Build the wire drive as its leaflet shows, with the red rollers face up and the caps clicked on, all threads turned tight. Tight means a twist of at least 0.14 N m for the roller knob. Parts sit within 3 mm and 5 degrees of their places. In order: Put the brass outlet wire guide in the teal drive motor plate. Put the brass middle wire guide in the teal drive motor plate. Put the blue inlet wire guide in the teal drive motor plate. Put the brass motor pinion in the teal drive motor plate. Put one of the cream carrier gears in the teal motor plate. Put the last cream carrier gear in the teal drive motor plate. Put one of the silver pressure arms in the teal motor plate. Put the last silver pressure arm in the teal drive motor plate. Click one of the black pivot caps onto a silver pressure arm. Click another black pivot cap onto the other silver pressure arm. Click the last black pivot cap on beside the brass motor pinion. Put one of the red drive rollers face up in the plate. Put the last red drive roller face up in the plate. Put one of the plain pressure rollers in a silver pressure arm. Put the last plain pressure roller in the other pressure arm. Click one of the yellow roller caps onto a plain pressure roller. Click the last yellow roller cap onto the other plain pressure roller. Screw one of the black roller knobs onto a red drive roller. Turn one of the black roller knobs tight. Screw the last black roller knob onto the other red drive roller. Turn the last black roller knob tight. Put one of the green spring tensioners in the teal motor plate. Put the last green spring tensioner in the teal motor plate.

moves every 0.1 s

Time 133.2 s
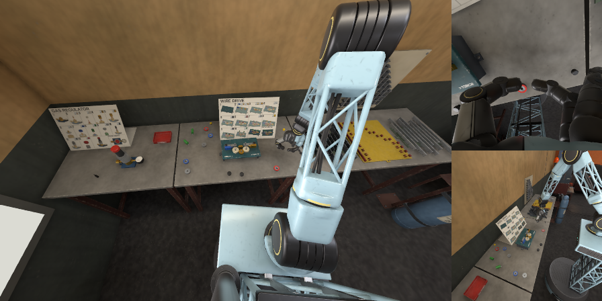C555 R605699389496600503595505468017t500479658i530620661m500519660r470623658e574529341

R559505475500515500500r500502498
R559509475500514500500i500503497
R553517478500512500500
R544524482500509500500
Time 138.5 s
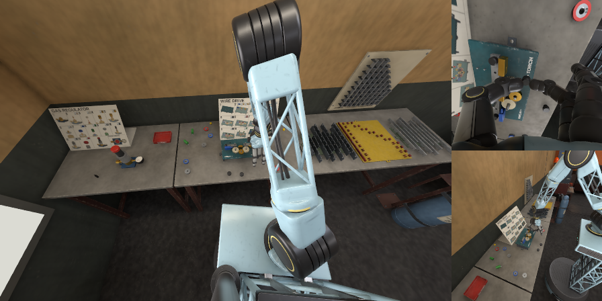C555 R549699390499600506520506402010t500482658i530594676m500515661r470596676e522530335

R452497508500508500500
R461503507500505500500
R475507504500503500500
R489510502
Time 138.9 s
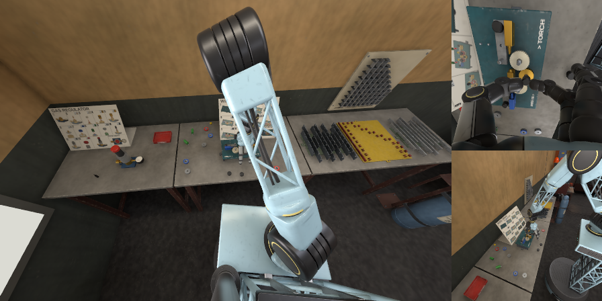C555 R532700392500600505511505401010t500482658i530594676m500515661r470595676e509533331

R498508500
R501504500
R501501500
hold
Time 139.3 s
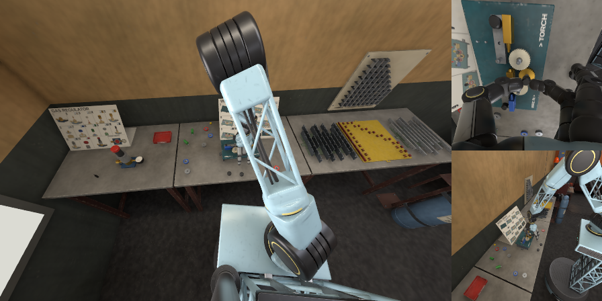C555 R531702393500600506511506401010t500482658i530594676m500515661r470595676e508534333

hold
hold
hold
R500501500
R500503500499500499500
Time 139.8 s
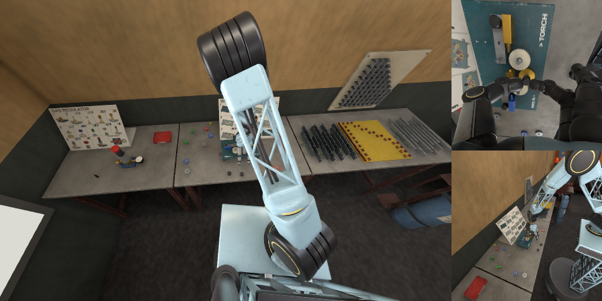C555 R531702393500600506511506401010t500482658i530594676m500515661r470595676e509534333

R500505500
R499505500
R500505500
R501505500
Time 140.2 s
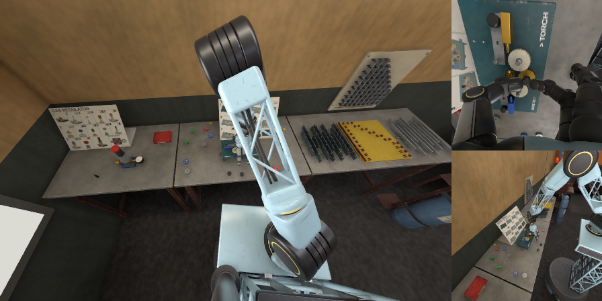C555 R531704393501600505511505401010t500482658i530594676m500515661r470595676e507536334

R500505500
R500507500
R500506500
R500506500
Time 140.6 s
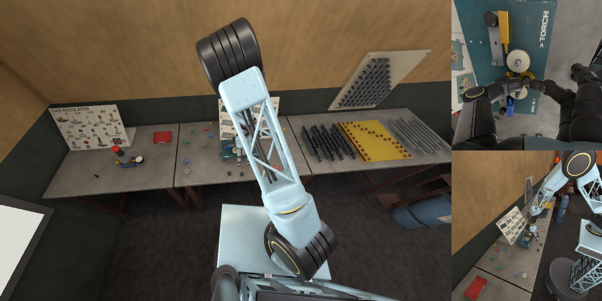C555 R531706393501600505511505401010t500482658i530594676m500515661r470595676e507537335

R500508500
R500510500t500511494m500482489r500499500
R500500500
hold
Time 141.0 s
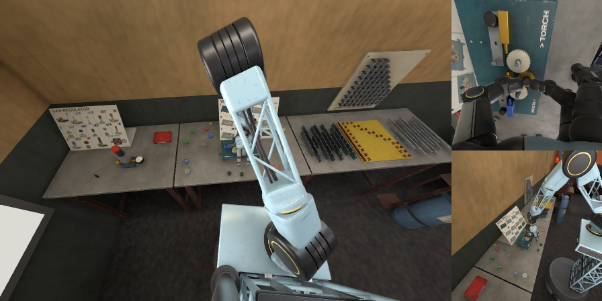C555 R531706393500600506511506401010t500482658i530594676m500515660r470594676e508537335

hold
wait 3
R500499500
R500498500
hold
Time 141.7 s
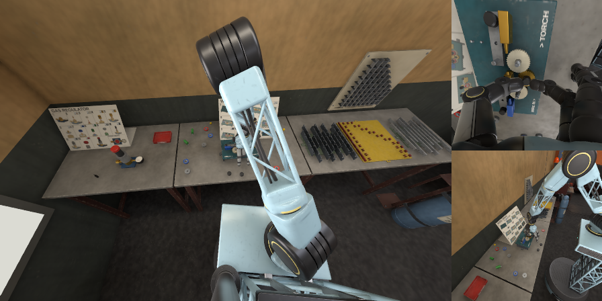C555 R531706392500600505511505401010t500482658i530594676m500515661r470594676e508537335

R500497500
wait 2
R500498500t500508495m500486492
Rt500503498m500495497
R500499500t500499500m500501500
hold
R500499500t500498500m500501500
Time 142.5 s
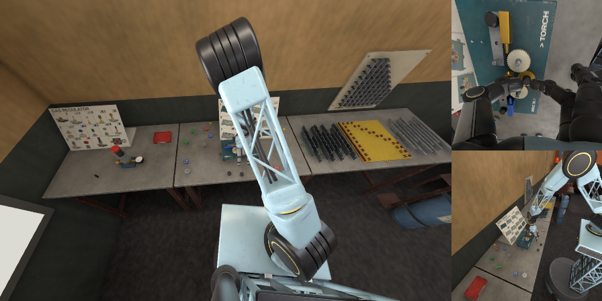C555 R531705393500600505511505401011t500482658i530594676m500516661r470594676e507537335

R500497500i500502499m500502500r500502499
R501492500t500495500i500515492m500505500r500514493
R499486501t500493499i500517491m500507499r500517491
R491477506500499500500t500490500i500516490m500509499r500520488
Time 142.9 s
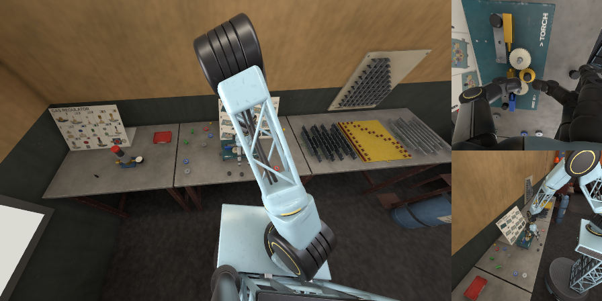C555 R531701393500600505511505401022t500476658i530609669m500521661r470608669e507535332

R479473514500497500500t500491500i500515489m500509499r500517488
R464478525499495500500i500513490r500512491
R452488534499494499500t500497500r500507494
R446499539499492499500i500505496
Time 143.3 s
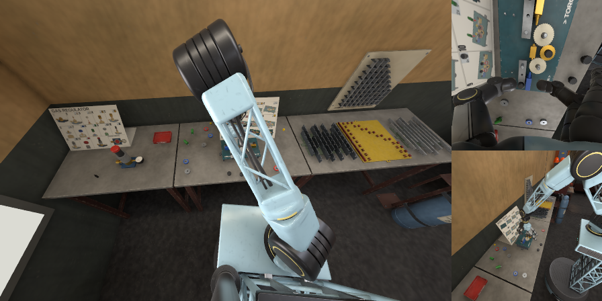C555 R515693404501600504518504402036t500469658i530623658m500528660r470623658e498536327

R445504538499491500500r500502498
R446506538499491500500
R447507538500491500500
R446508538500490501500
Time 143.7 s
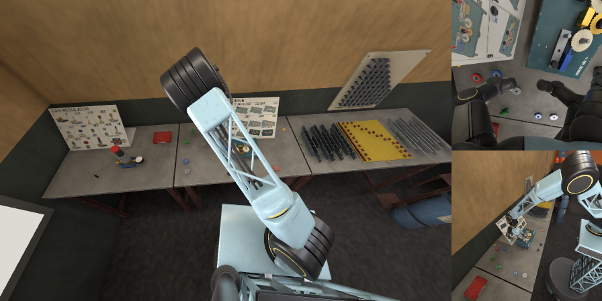C555 R492696420501600502531501405037t500469658i530624657m500529660r470624657e488548331

R446507538500489501500
R448508540500490501500
R449509540500490501500
R453512542500491501500
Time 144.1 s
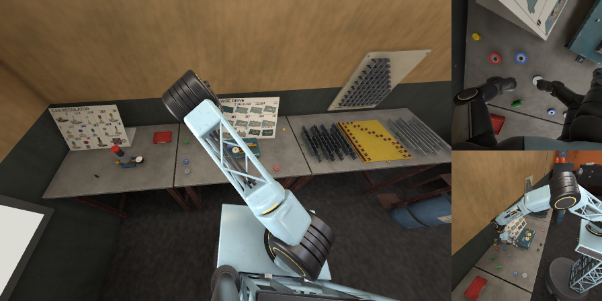C555 R470699436501600500545500411037t500469658i530624657m500529660r470624657e481564338

R460513543500492501500
R478519542500494502500
R497524541501495502500
R511528533501496502500
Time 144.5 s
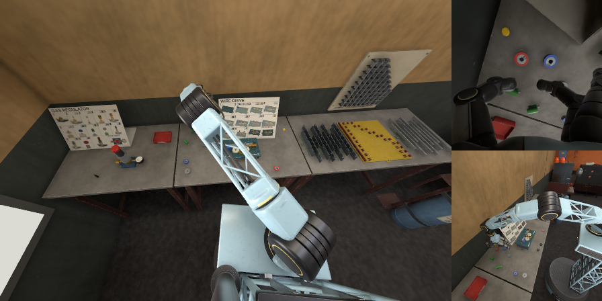C555 R463707453501600500553499415037t500469658i530624657m500529660r470624657e482584350

R513527521501497502500
R509522510
R505515504
R502508501
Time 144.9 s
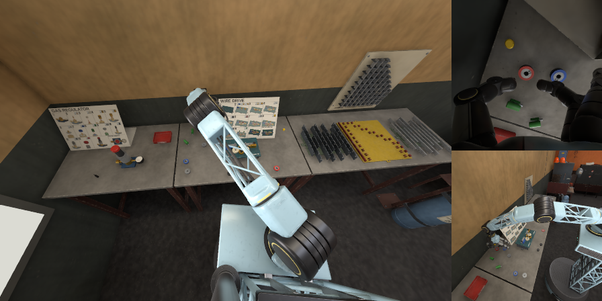C555 R466715457500600500554500416037t500469658i530624657m500529660r470624657e486593356

hold
R500501500
hold
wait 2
R501506500
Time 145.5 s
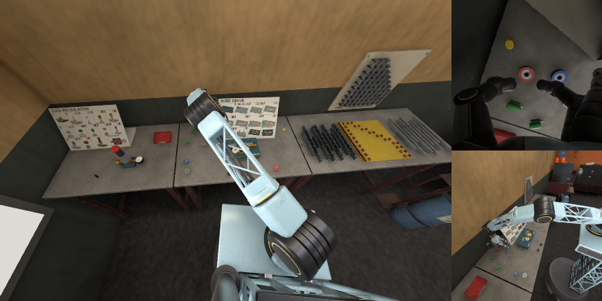C555 R466716457500600500554501416037t500469658i530624657m500529660r470624657e486593356

R501513501
R501517501
R501514501
R501510500
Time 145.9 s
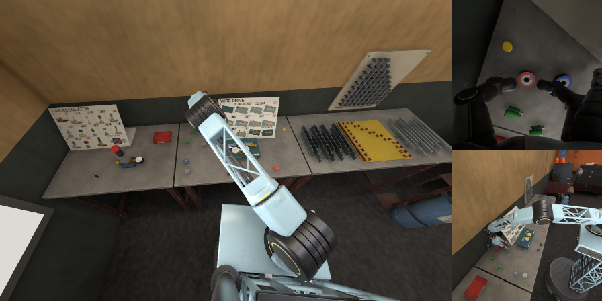C555 R466722457500600500554500416037t500469658i530624657m500529660r470624657e486597357

R501507500
hold
hold
hold
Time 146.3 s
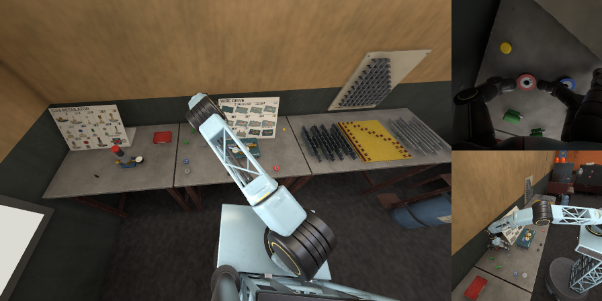C555 R466724457500600500554500416037t500469658i530624657m500529660r470624657e486599358

R500500500
Rt500502500m500498500
Rt500506500m500495500
hold
Rm500495500
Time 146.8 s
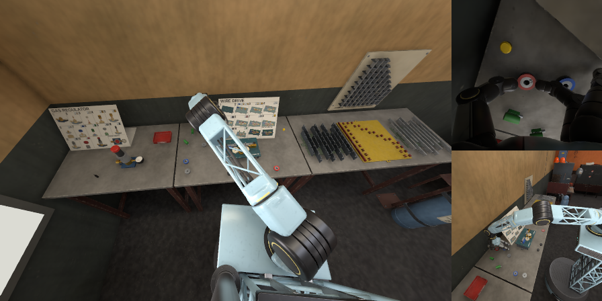C555 R466724457500600500554501416030t500472658i530624657m500525660r470624657e486599358

Rt500499499m500498499
Rt500502498i500497503m500494497r500496503
Rt500505497i500493506m500490496r500493506
Ri500493506m500490496r500492506
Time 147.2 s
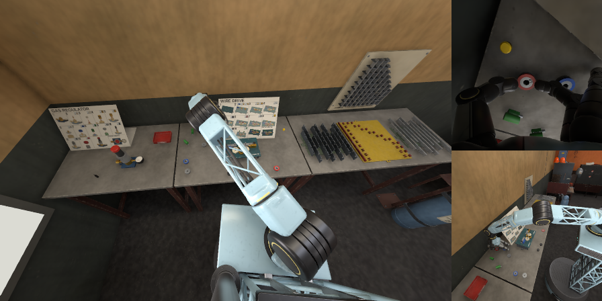C555 R466724457500600500554501416029t500472658i530620661m500524660r470620661e486599358

R500499500t500507497i500492506m500488496r500492506
R500492500t500508497i500492506r500492506
R500483500i500492506m500488495r500492505
R499466499i500492505r500492505
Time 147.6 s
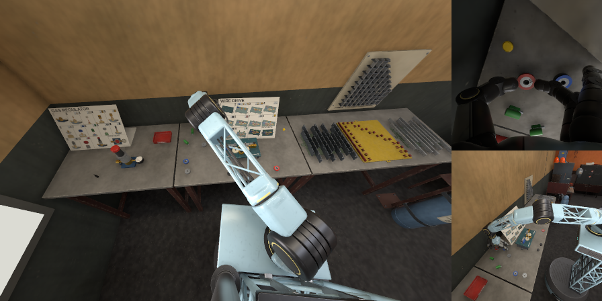C555 R466719457500600500554501416029t500472658i530611668m500524660r470610668e486596357

R497452496t500508496i500492505r500492505
R490441487i500492505r500493504
R487442476i500492504r500492504e488455473
R502457466499499499500i500495503r500493504
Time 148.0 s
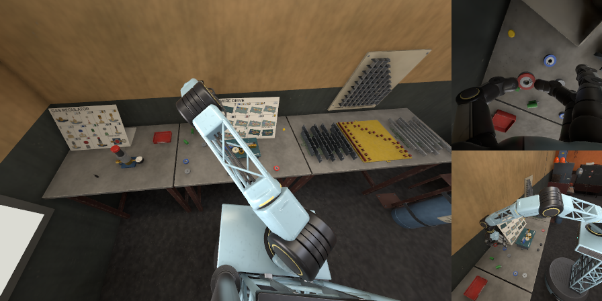C555 R462696451499600501554501416029t500472658i530600674m500524660r470600673e484580350

R522475459
R541487458499499499500i500497501r500495503
R552490458499497500500i500498500
R557492461499490499500
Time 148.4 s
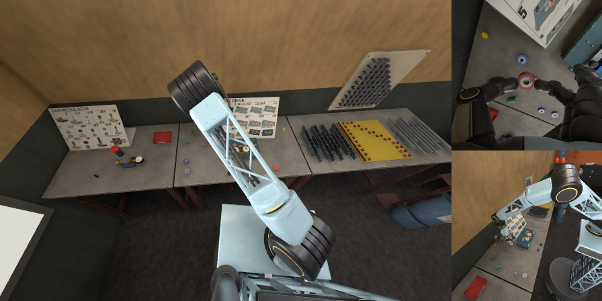C555 R480691434499600501558501418029t500472658i530597675m500524660r470595676e487559339

R559493464499483499500i500497501
R556494467499476499500
R554495468499472499500
R553495469499470499500
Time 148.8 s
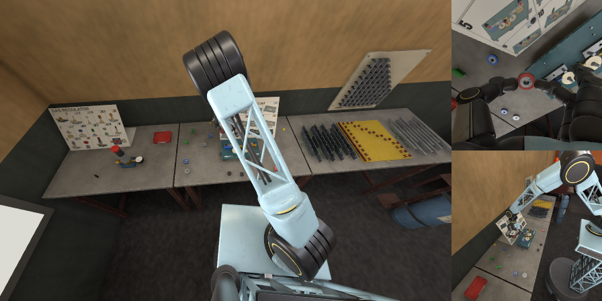C555 R503689420500600501583501444029t500472658i530595676m500524660r470595676e500542335

R553495469499470499500
R552496470499470500500
R552497470499470500500
R551501470499472500500
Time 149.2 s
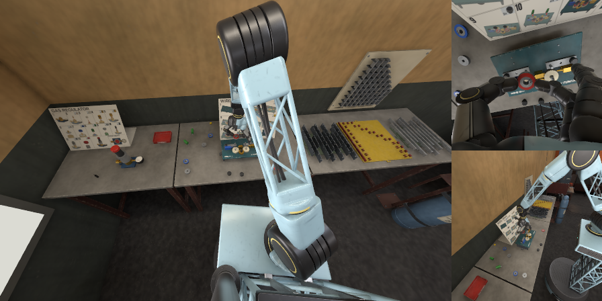C555 R525688407500600501599501485029t500472658i530595676m500524660r470595676e517531333

R549507471499476499500
R540515477499482499500
R528522484499487500500
R515523491500492500500
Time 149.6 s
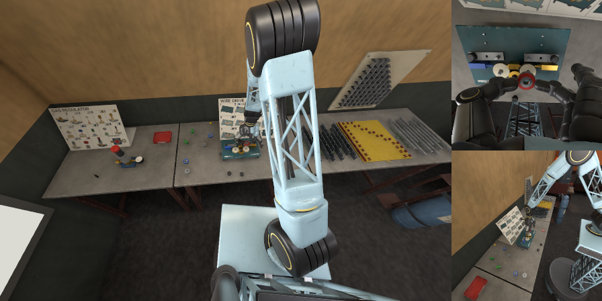C555 R540695399500600500600500510029t500472658i530595676m500524660r470595676e531528336

R506518496
R501510499
R500504500
hold
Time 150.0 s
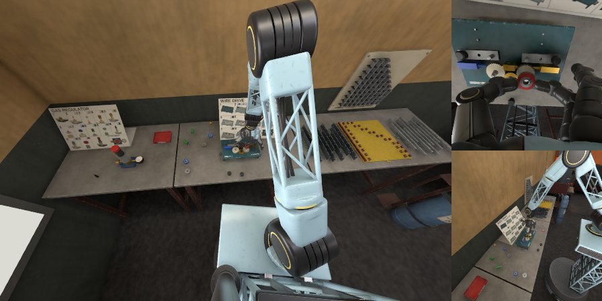C555 R541699398500600500599500511029t500472658i530595676m500524660r470595676e532530339

R500500500
hold
hold
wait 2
R499502500
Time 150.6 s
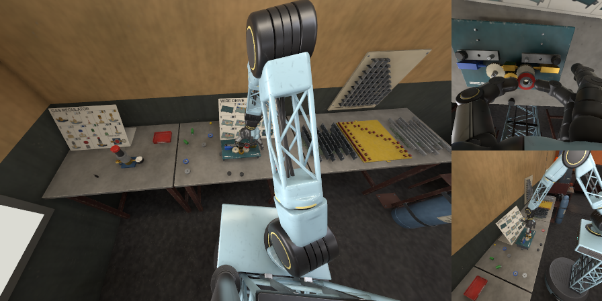C555 R540699399500600500599500511029t500472658i530595676m500524660r470595676e532530340

R498504499
R499505499
R500505500
R500505500
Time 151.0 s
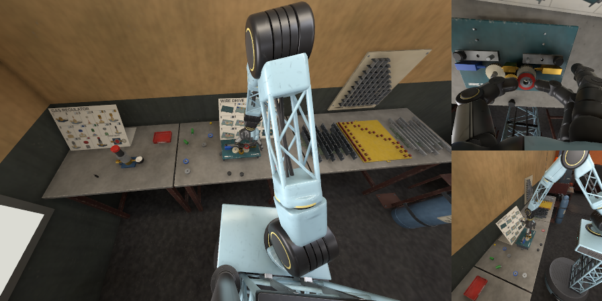C555 R540701398500600500599500511029t500472658i530595676m500524660r470595676e531532341

R500505500
R500505500
R500505500
R500505500
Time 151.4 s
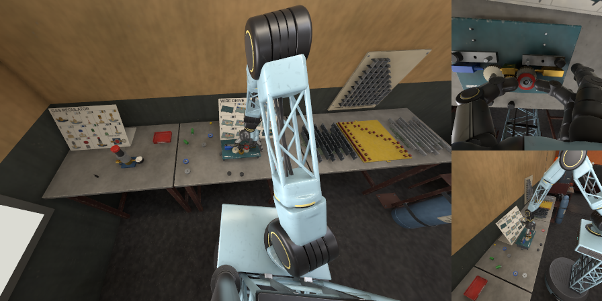C555 R540703398500600500599500511029t500472658i530595676m500524660r470595676e531533342

R500506500
R500506500
R500505500
hold
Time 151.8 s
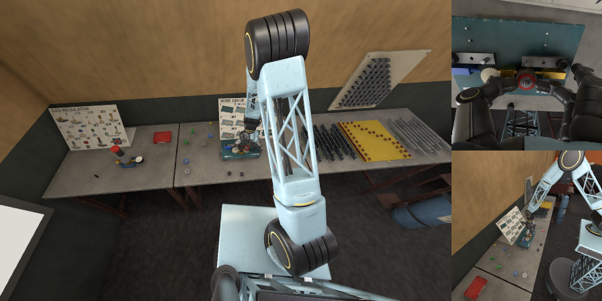C555 R540706398500600500599500511029t500472658i530595676m500524660r470595676e532534344

R500500500
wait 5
Rt500505498m500493497
R500499500t500501500m500499500
Rt500499500m500501500
hold
R500499500t500498500m500502500
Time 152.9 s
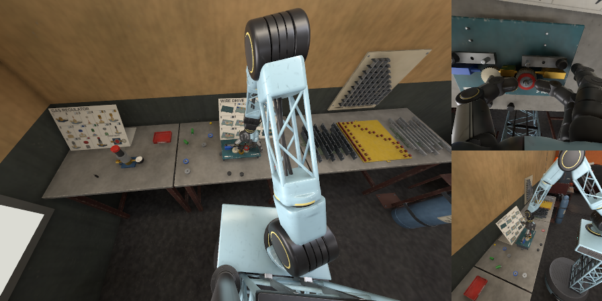C555 R540705398500600500599500511030t500472658i530595676m500525660r470595676e532534344

R500497500t500497500i500512494m500504500r500512494
R500492500i500520489r500517491
R502488498500498499500i500520488r500520487
R513488492500493499500i500516489r500515489
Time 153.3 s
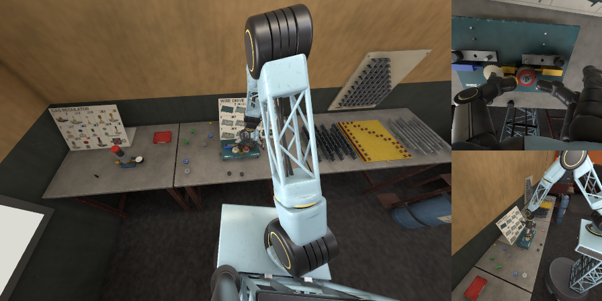C555 R540702398501600500599499513036t500469658i530614665m500528660r470613666e531532342

R525492486500487500500i500511491r500513490
R537498481500479500500i500508494
R542504477500471500500i500505496r500505496
R541507477500467500500
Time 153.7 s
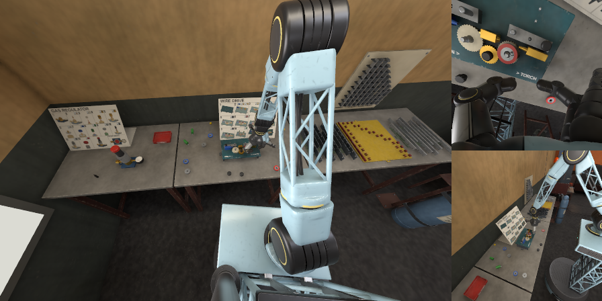C555 R556702390501600501589499546036t500469658i530625657m500529660r470623658e544528340

R540508478499465500500
R539508479499464500500r500501499
R538508478499464500500
R538509478500465501500
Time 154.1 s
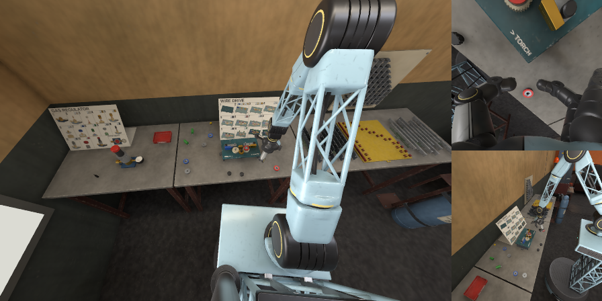C555 R572705381501600501554499584037t500469658i530625657m500529660r470624657e563527341

R538511478499467501500
R537512480499471500500
R533513481500476500500
R527514484500482500500
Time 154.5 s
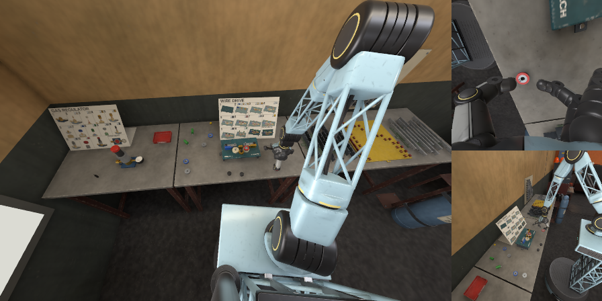C555 R587710372500600500516500599037t500469658i530625657m500529660r470625657e581530340

R521515489500488500500
R512514494500494500500
R504511498
R501506499
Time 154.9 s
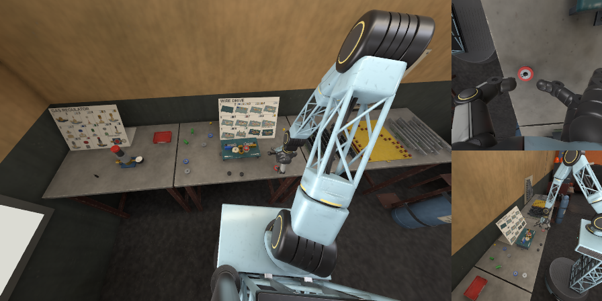C555 R591716370500600500508500600037t500469658i530625657m500529660r470625657e587534343

hold
R500501500
hold
hold
hold
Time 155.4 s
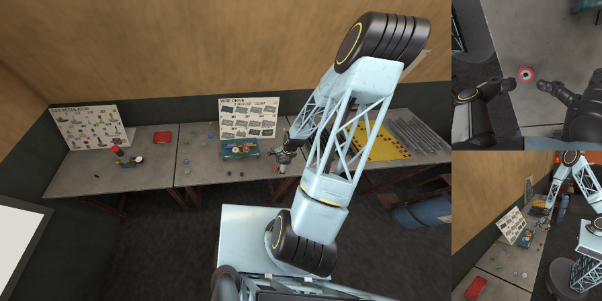C555 R591716370500600500508500600037t500469658i530625657m500529660r470625657e587534343

R499506500
R499512499
R499516499
R500514499
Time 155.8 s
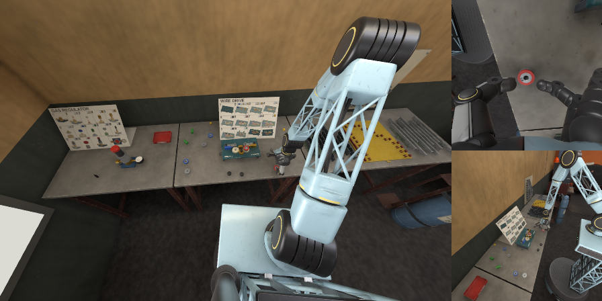C555 R591720370500600500508500600037t500469658i530625657m500529660r470625657e587538347

R500511500
R500507500
hold
hold
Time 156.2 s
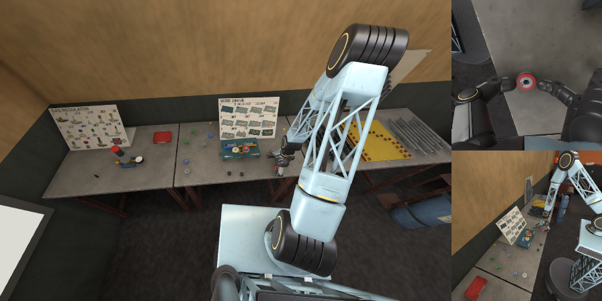C555 R591724370500600500508500600037t500469658i530625657m500529660r470625657e587541349

R500500500
hold
Rt500502500m500498500
Rt500505500m500495500
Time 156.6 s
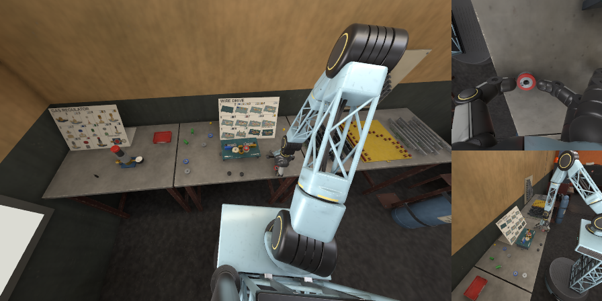C555 R591724370500600500508500600036t500469658i530625657m500528660r470625657e587541349

Rt500505500m500495500
Rt500504500m500495500
Rt500499500m500499500
Rt500501498i500499501m500495497r500498502
R500499500i500496503r500494505
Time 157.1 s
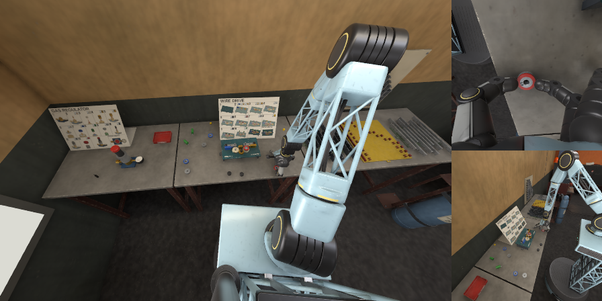C555 R591724370500600500508500600029t500472658i530624657m500524660r470624657e587541349

R500492500500499500500t500503498i500495504m500494498r500493506
R499483500500498500500t500504498i500495504r500492506
R496469501500492500500t500505498i500492506m500494498r500492506
R489458504500485500500i500492506m500492497r500492506
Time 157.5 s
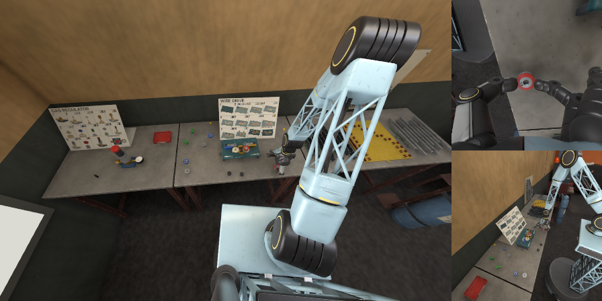C555 R590719370500600500506500600029t500472658i530619662m500523660r470616664e586535344

R478455508499476500500t500506498i500492506r500492505
R466459513499470500500i500492505m500490496r500493505
R458470517500466500500t500507497i500493505r500494504
R453479518500464500500t500508497i500493504m500488495r500493504
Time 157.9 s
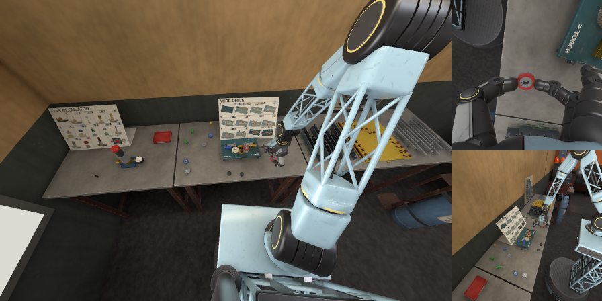C555 R577700375500600501463499593028t500472658i530608670m500523660r470607671e581523333

R451487518499463500500i500494504r500496502
R451492519499462500500m500487494r500496502
R452495520500462501500t500508496i500495502r500495502
R451495519500462501500i500498501
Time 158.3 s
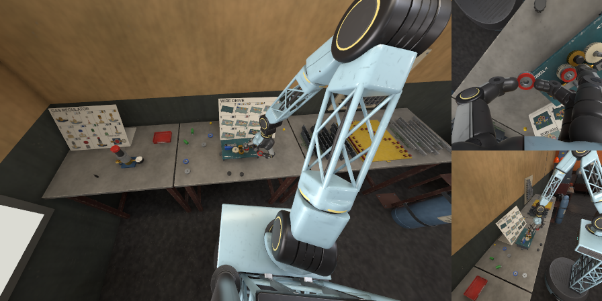C555 R557696383501600500420501560028t500472658i530601674m500523661r470600674e576524334

R450495519500463501500i500498501r500495502
R449495520500465501500i500496502r500497502e496512515
R449497519500469501500i500497501r500497501e495514517
R452499519500473501500e492515518
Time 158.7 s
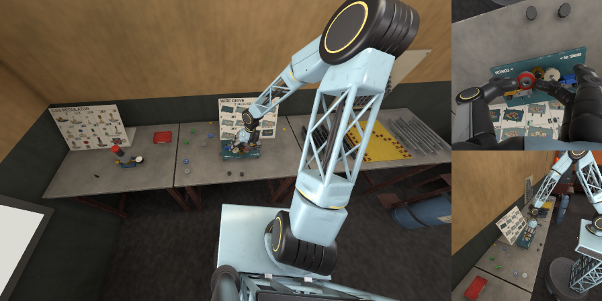C555 R536694391500600500401500513028t500472658i530597676m500523661r470596676e573528340

R458504516500479500500i500498501e489515518
R466507513501486500500
R481510507501493501500
R493510502500497501500
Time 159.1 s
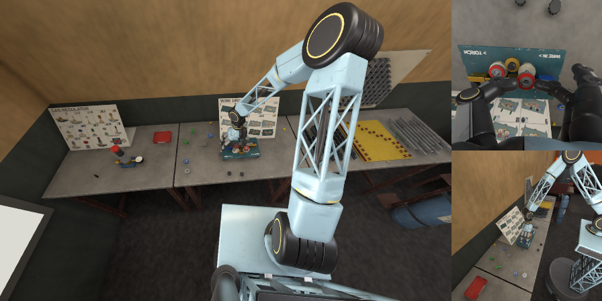C555 R522697396501600500401501490028t500472658i530596676m500523661r470594676e569534347

R500507500
hold
hold
hold
